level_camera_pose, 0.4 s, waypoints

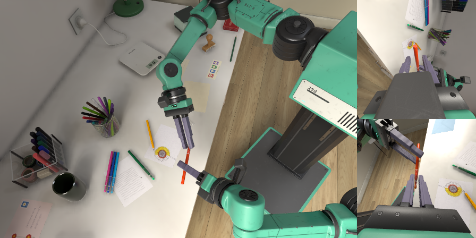R -5 674 315, 22 65 -73, -87 46 16, 11. L -12 679 243, -59 54 60, -59 -79 13, 32. Camera 800, -4 86 52, 100 5 0
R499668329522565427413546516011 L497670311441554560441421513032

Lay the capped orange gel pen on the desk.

R497676328507572431407531522000 L505663302441554560441421513032
